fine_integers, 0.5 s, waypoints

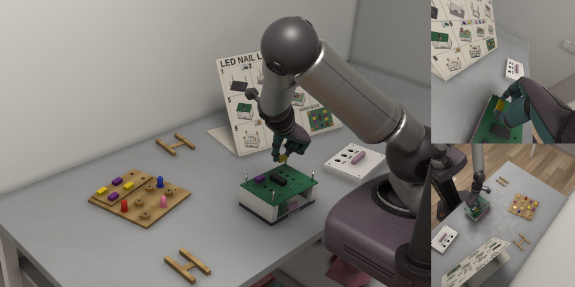R 456 -90 121, 21 -1 -98, -7 -100 -1, 13, tips 17 27 124, 15 65 126, 6 45 62, -10 43 56, -22 42 51. Base. Camera -356 961 891, 62 -61 -49, -69 -73 3
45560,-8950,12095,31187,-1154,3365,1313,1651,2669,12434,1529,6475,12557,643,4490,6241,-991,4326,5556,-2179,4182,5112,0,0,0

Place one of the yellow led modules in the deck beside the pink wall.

45451,-9099,10261,31173,-972,3298,0,1751,3794,12187,1692,5297,12247,642,4497,6241,-1003,4355,5531,-2122,4116,5127,-2,31,2
